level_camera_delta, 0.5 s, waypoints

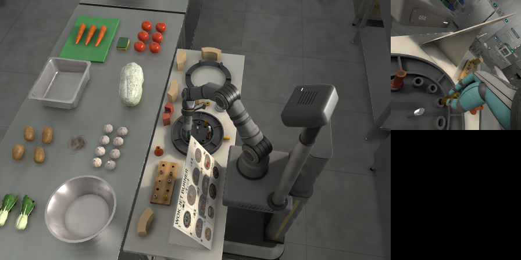R -53 1476 965, 0 100 0, -20 0 -98, 7, tips 12 28 104, 18 47 106, 4 48 105. Base. Camera 1560, -1 83 56, 100 1 0

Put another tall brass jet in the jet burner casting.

R500504497500500500493t503508498i499493498m500499500 B500500500
